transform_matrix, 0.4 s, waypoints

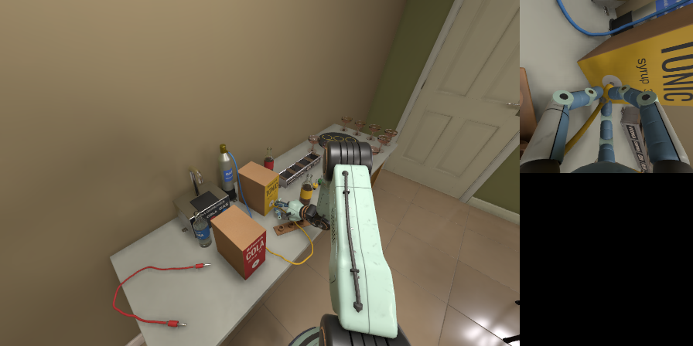R 500 -313 55, 90 15 -42, 39 -72 58, 10, tips 0 -14 145, 10 6 143, -12 7 144. Base. Head -38 38. Camera 37 157 771, 62 -49 -62, -62 -79 0
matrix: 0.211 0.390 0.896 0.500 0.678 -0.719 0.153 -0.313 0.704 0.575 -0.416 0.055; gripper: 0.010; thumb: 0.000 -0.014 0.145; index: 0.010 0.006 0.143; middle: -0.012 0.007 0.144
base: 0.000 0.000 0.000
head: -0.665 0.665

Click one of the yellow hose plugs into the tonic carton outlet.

matrix: 0.189 0.363 0.913 0.503 0.796 -0.601 0.074 -0.312 0.575 0.712 -0.402 0.054; gripper: 0.000; thumb: 0.000 0.005 0.133; index: -0.011 -0.005 0.128; middle: 0.010 -0.008 0.127
